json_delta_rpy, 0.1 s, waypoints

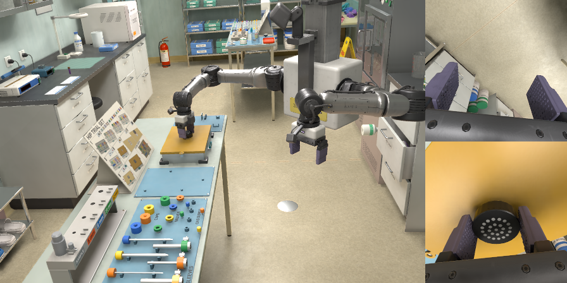R 458 -442 84, 0 0 -100, -94 -33 0, 57. L 525 358 264, 0 0 -100, 0 -100 0, 94. Base. Camera 1450 1110 864, -54 -73 -42, -78 62 -8

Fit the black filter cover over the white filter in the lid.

{"right": {"position": {"x": -0.2, "y": 0.6, "z": -1.8}, "rotation": {"roll": 0.0, "pitch": 0.0, "yaw": -40.2}, "grip": 0.72}, "left": {"position": {"x": -0.2, "y": 0.2, "z": -0.1}}, "base": {"forward": 0.1, "left": 0.1, "turn_left": 0.0}}
